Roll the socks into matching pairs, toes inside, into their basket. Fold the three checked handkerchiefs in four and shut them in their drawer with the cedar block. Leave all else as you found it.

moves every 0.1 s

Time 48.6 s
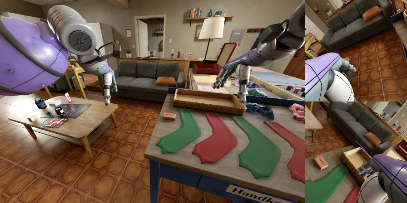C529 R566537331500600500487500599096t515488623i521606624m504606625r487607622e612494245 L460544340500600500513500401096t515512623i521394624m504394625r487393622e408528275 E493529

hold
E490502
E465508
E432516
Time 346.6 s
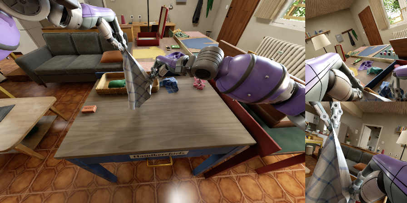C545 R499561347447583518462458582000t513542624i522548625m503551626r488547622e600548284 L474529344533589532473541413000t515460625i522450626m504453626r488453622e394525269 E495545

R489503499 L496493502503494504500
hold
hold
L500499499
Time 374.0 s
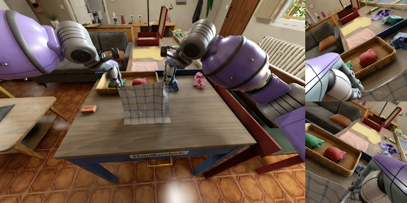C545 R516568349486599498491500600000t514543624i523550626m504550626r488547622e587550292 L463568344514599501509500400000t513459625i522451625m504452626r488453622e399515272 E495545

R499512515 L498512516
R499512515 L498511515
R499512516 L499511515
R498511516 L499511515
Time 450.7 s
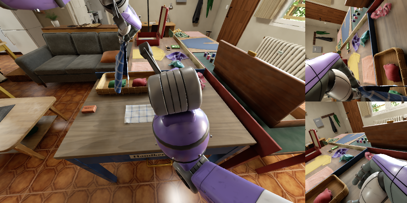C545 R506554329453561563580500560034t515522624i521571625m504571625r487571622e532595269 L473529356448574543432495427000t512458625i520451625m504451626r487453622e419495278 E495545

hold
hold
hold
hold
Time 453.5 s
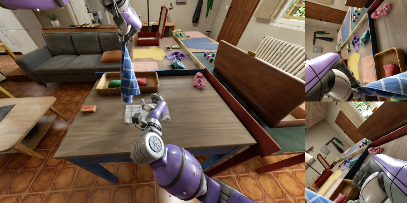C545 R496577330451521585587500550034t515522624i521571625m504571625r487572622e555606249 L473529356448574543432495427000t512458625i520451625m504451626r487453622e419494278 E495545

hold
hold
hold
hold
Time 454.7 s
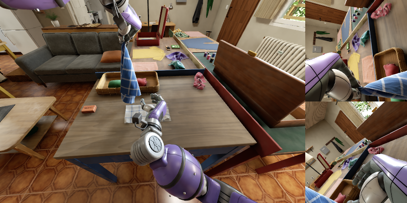C545 R496577330451521585587500550034t515522624i521571625m504571625r487572622e555606249 L473529356448574543432495427000t512458625i520451625m504451626r487453622e419494278 E495545

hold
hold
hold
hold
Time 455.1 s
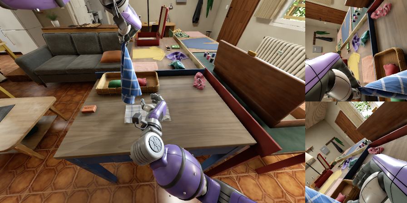C545 R496577330451521585587500550034t515522624i521571625m504571625r487572622e555606249 L473529356448574543432495427000t512458625i520451625m504451626r487453622e419494278 E495545

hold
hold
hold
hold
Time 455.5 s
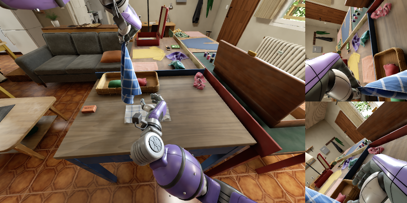C545 R496577330451521585587500550034t515522624i521571625m504571625r487572622e555606249 L473529356448574543432495427000t512458625i520451625m504451626r487453622e419494278 E495545

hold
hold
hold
L505496508501497495500
L510492516503494490500
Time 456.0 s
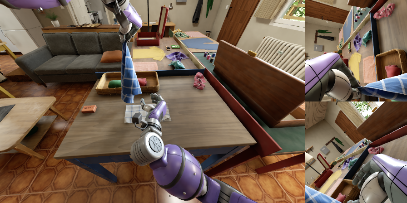C545 R496577330451521585587500550034t515522624i521571625m504571625r487572622e555606249 L475528358451576542434499425000t512458625i520451625m504451626r487453622e420495279 E495545

L513490519504493488500
L513489519504493488500
L512490518504493488500
L512490518504493488500
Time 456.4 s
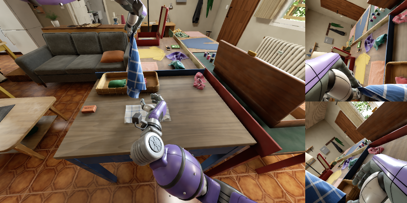C545 R496577330451521585587500550034t515522624i521571625m504571625r487572622e555606249 L480524365459581542442512419000t512458625i520451625m504451626r487453622e425496282 E495545

L512490519504493488500
L513491518504493488500
L513491518504493488500e515500505
L512491518505493489500
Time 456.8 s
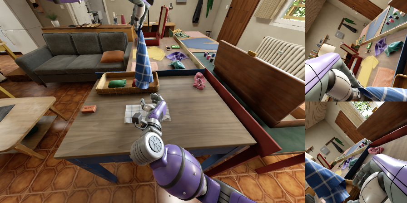C545 R496577330451521585587500550034t515522624i521571625m504571625r487572622e555606249 L486520374471586542457528414000t512458625i520451625m504451626r487453622e432497285 E495545

R502502504500502500500 L511495519506495490500
R504503508499504500500 L511499520507496491500
R505503511499505500500 L510502520508496492500
R505503511500505500500 L510502519508497492500
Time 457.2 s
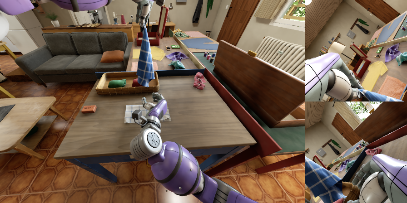C545 R497578333455522587589500546034t515522624i521571625m504571625r487572622e553606249 L491519382479585548466540415000t512459625i520451625m504452626r487453622e437500288 E495545

R505503510500505500500 L510503519508497492500
R505503510499504500500 L510502520508497492500
R504504510499504500500 L510502520508497492500
R504504511499505500500 L510502520508496492500
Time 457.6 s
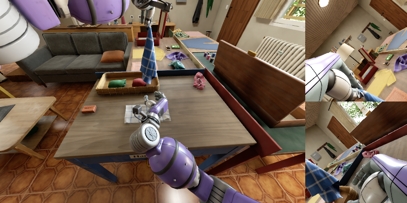C545 R500580338462522590592500539034t515522624i521571625m504571625r487572622e551606251 L496520392487581558477554419000t512459625i520451625m504452626r487453622e443505291 E495545

R505503511499505499500 L510502519507496492500
R505503511499505499500e497497508 L511502519508497492500
R505503510500505500500 L511502520508497492500
R505503510500504500500 L510503519507497492500
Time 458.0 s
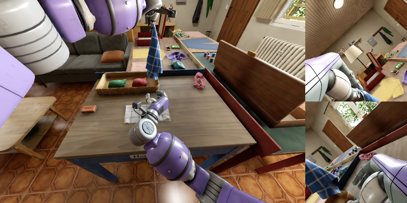C545 R502582343469523592595500532034t515522624i521571625m504571625r487572622e549605254 L501521401493575565488564424000t512459625i520451625m504452626r487453622e451510293 E495545

R505503510499504500500 L506509511505498495500e511508502
R504503510499505500500 L502516503
R504504510499505500500 L499518499
R504503511499504500500 L499519498
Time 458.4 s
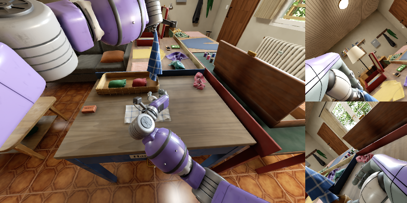C545 R504583347475525594597500525034t515522624i521571625m504571625r487572622e546604256 L502527402495573568491567427000t512459625i520451625m504452625r487453622e453514295 E495545

R505503511499504500500 L500520499
R505504510499505499500 L500519499
R505504511499505499500 L500519499
R504502510500504500500 L500517499
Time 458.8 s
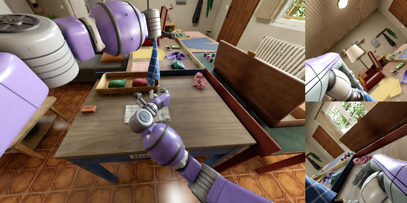C545 R507585352482526595598500519034t515522624i521571625m504571625r487572622e543603258 L502535402494573568491567427000t512459625i520451625m504452625r487453622e451518295 E495545

R502501506500503500500 L500511499
hold
hold
hold
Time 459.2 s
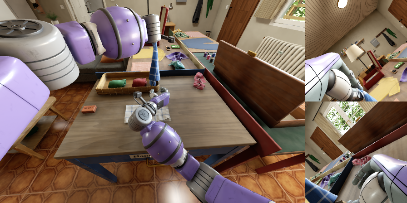C545 R507585353484526595599500517034t515522624i521571625m504571625r487572622e542602259 L502537402494573568490567426000t512459625i520451625m504452625r487453622e450519296 E495545

hold
hold
hold
L501502496498498499500
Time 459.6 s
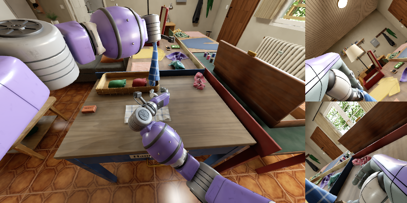C545 R507585353484526595599500517034t515522624i521571625m504571625r487572622e542602259 L502537402494574567491567426000t512459625i520451625m504452625r487453622e450519296 E495545

L502504492496496499500
L502505490495496500500e501494500
L501505489495496500500e501494499
Re500500500 L501504488494494499500e503494499
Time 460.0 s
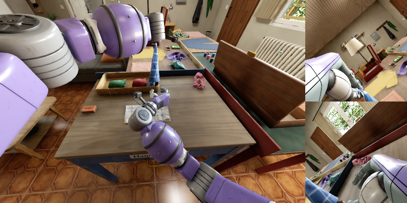C545 R507585353484526595599500517034t515522624i521571625m504571625r487572622e542602259 L502540397491578561497561421000t512459625i520451625m504452625r487453622e451518295 E495545

L501503487493492498500
L501501486493492498500
L501500485493492498500
L501502485493492498500
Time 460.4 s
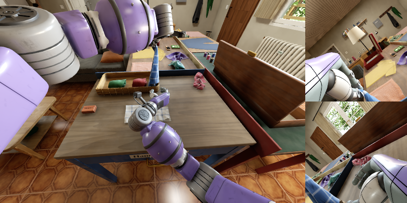C545 R507585353484526595599500517034t515522624i521571625m504571625r487572622e542602259 L502541390487585552508553416000t512458625i520451625m504452626r487453622e453516295 E495545

L501502485493492498500
L502501486493491498500
L501501486493491499500
L501501485493492499500e508502500
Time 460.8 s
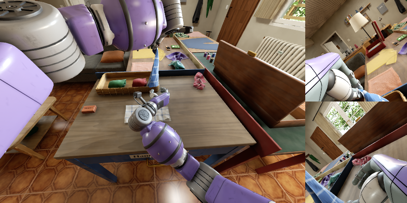C545 R507585353484526595599500517034t515522624i521571625m504571625r487572622e542602259 L503541384483590541520544413000t513458625i520451625m504452626r487453622e456514295 E495545

L501501485493492498500
R500500500 L501502486493491498500
L500501487494492498500
L501501491496495499500
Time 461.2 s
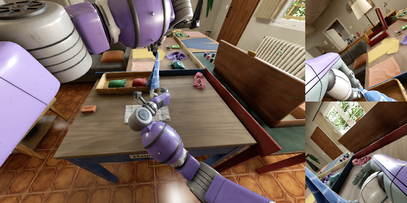C545 R507585353484526595599500517034t515522624i521571625m504571625r487572622e542602259 L503542377482594531532535412000t513458625i520450625m504452626r487453622e459514294 E495545

L500500497
hold
hold
hold
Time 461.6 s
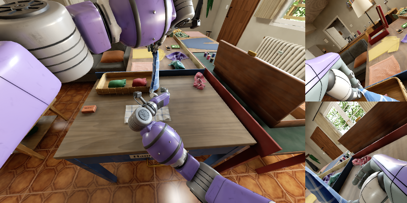C545 R507585353484526595599500517034t515522624i521571625m504571625r487572622e542602259 L503542377482594530532534412000t513458625i520450625m504452626r487453622e460514294 E495545

hold
hold
hold
hold
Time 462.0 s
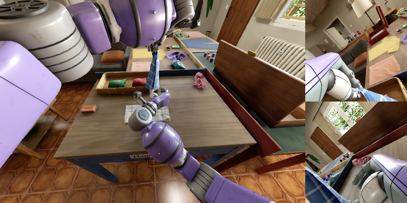C545 R507585353484526595599500517034t515522624i521571625m504571625r487572622e542602259 L503542377482594530532534412000t513458625i520450625m504452626r487453622e460514294 E495545

hold
hold
hold
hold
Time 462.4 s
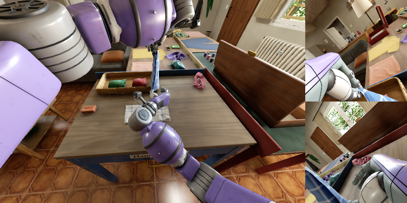C545 R507585353484526595599500517034t515522624i521571625m504571625r487572622e542602259 L503542377482594530532534412000t513458625i520450625m504452626r487453622e460514294 E495545

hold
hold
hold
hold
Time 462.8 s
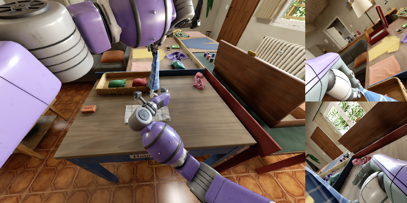C545 R507585353484526595599500517034t515522624i521571625m504571625r487572622e542602259 L503542377482594530532534412000t513458625i520450625m504452626r487453622e460514294 E495545

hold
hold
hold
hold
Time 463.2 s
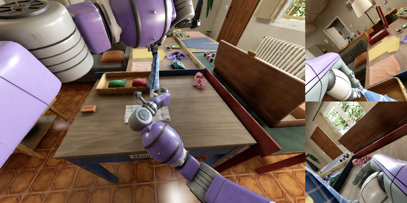C545 R507585353484526595599500517034t515522624i521571625m504571625r487572622e542602259 L503542377482594530532534412000t513458625i520450625m504452626r487453622e460514294 E495545

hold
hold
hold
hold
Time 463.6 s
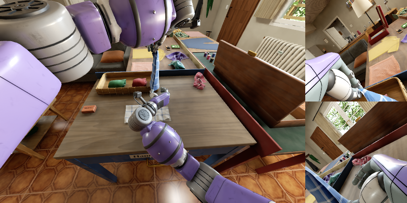C545 R507585353484526595599500517034t515522624i521571625m504571625r487572622e542602259 L503542377482594530532534412000t513458625i520450625m504452626r487453622e460514294 E495545

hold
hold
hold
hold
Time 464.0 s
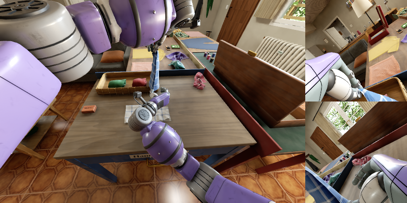C545 R507585353484526595599500517034t515522624i521571625m504571625r487572622e542602259 L503542377482594530532534412000t513458625i520450625m504452626r487453622e460514294 E495545

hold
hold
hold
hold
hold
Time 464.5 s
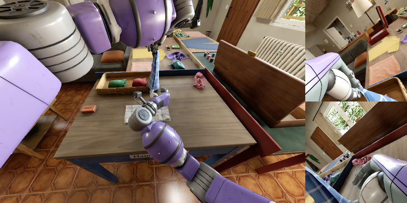C545 R507585353484526595599500517034t515522624i521571625m504571625r487572622e542602259 L503542377482594530532534412000t513458625i520450625m504452626r487453622e460514294 E495545

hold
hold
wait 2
R499502498500502500500 L500501497
R498503495500504500500 L501502494
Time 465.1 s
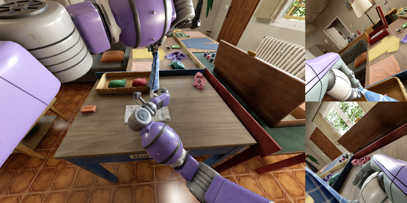C545 R507585352486526595599500515034t515522624i521571625m504571625r487572622e542602259 L503542376482594530532534412000t513458625i520450625m504452626r487453622e460514294 E495545

R498503494500504500500 L501502493
R498503494500504500500e496499501 L501502493
R498504495500505500500e497498503 L501502492
R498503495500505500500e496497504 L501503492
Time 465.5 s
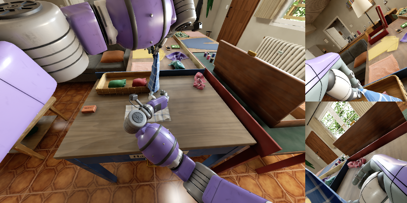C545 R506587350492526596600500508034t515522624i521571625m504571625r487572622e539602259 L504543373482594530532535412000t513458625i520450625m504452626r487453622e458514294 E495545

R498503495500504500500e497498504 L501503493
R497504495500504500500e497498504 L501502493
R498504495500505500500e497497505 L501502493
R498503495500505500500e497497505 L501502493
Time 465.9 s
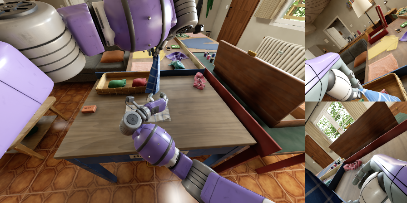C545 R506588348499526597600500501034t515522624i521571625m504571625r487572622e538601261 L504544370482594530532535412000t513458625i520450625m504452626r487453622e456514295 E495545

hold
R499500499
hold
hold
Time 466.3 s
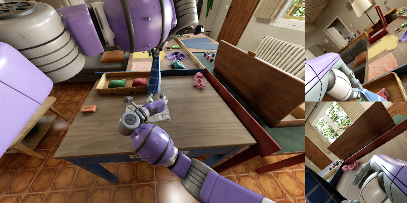C545 R505588347500526597600500500034t515522624i521571625m504571625r487572622e537600262 L504545369482594530532534412000t513458625i520450625m504452626r487453622e455514295 E495545

hold
hold
hold
hold
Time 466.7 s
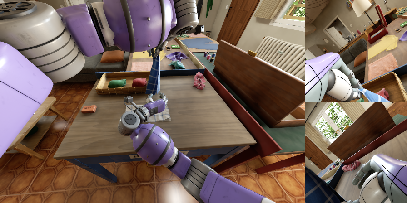C545 R505588347500526597600500500034t515522624i521571625m504571625r487572622e537600262 L504544369482594530532534412000t513458625i520450625m504452626r487453622e455514295 E495545

hold
hold
hold
R502504508499501500500t500503500i500499500m500498500r500497500e503496508
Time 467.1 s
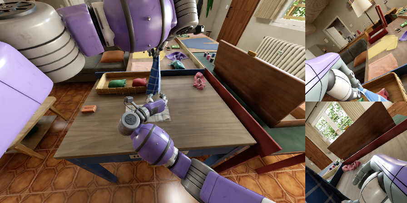C545 R505589348500526597600500500034t515522624i521571625m504571625r487572622e537600262 L504544369482594530532534412000t513458625i520450625m504452626r487453622e455514295 E495545

R504508515498502500500t500505500i500497500m500495500r500495500e504492516
R505510518497502500500e502492514
R505510518497502500500t500504500i500497500e498493511
R505509517498502501500t500501500i500500501m499500500e498492511
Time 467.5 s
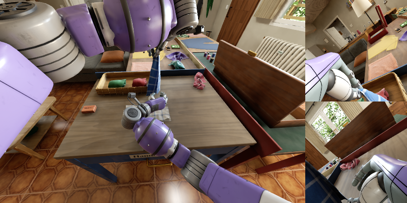C545 R508593355504529596600500496024t515527624i521567625m504566625r487567622e538597267 L504545369482594530532534412000t513458625i520450625m504452626r487453622e456514295 E495545

R504508516498502501500t500507499i500497500m500499500e498493511
R503506510t499500500i500501500m500500501
R501502503t500506499i500496499m500497500
Rt500497501i500499500m500499500
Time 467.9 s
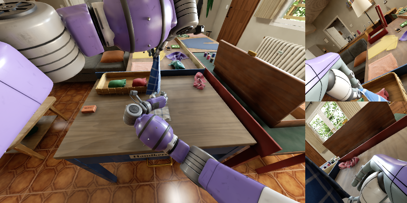C545 R509595359505531595600500495019t515531624i521566625m504565626r487567622e538595270 L504545369482594530532534412000t513458625i520450625m504452626r487453622e455514295 E495545

Rm500500499
Rm500501500
hold
hold
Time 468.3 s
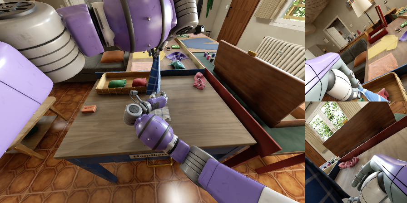C545 R509595359505531595600500495023t515528625i521565625m504566625r487567622e538595270 L504544369482594530532534412000t513458625i520450625m504452626r487453622e455514295 E495545

hold
hold
hold
R499500505501500500500
R499499509502500500500e500493509
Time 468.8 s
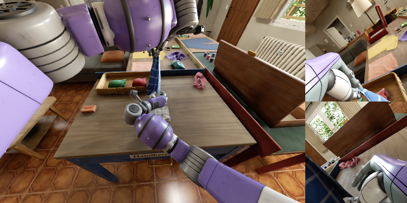C545 R508595360505530595600500495023t515528625i521565625m504566625r487567622e537595271 L504544369482594530532534412000t513458625i520450625m504452626r487453622e455514295 E495545

R500499511502500499500e500492510
R501499511502500500500e499495507
R500500506501500500500
hold
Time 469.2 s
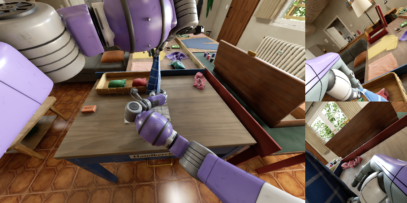C545 R509595364505528596600500495023t515528625i521565625m504566625r487567622e537593274 L504545369482594530532534412000t513458625i520450625m504452626r487453622e455515295 E495545

hold
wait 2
Rt500504500i500498500m500497500r500497500
Rt500506500i500496500m500495500r500495500
Rt500506500i500496500m500495500r500495500
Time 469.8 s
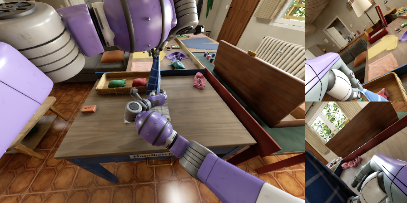C545 R509595364505528596600500495018t515531625i521564625m504563625r487564622e537593274 L504545369482594530532534412000t513458625i520450625m504452626r487453622e455514295 E495545

Rt500506500i500495500m500495500r500495500
Rt500505500i500495500m500495500r500495500
Rt500505500i500495500m500495500r500495500
Rt500506500i500495500m500494500r500495500
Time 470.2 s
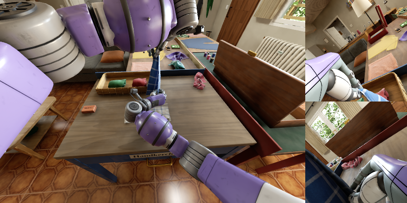C545 R509595364505528596600500495005t515537625i521558625m504557626r487558622e537593274 L504545369482594530532534412000t513458625i520450625m504452626r487453622e455514295 E495545

Rt500506500i500495500m500494500r500495500
Rt500505500i500495500m500494500r500495500
Rt500506500i500494500m500494500r500495500
Rt500507499i500493499m500494499r500494500
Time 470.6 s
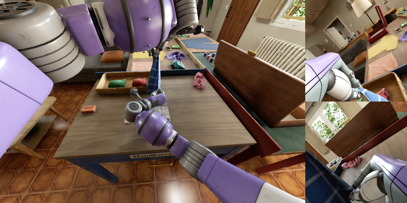C545 R509595364505528596600500495000t515540626i521554626m504551626r487552622e537593274 L504545369482594530532534412000t513458625i520450625m504452626r487453622e455514295 E495545

Ri500492498r500495500
Rt500512496i499491497m501495498
Rt501519493i498488495m501494497
Rt502525491i498485494m501493496
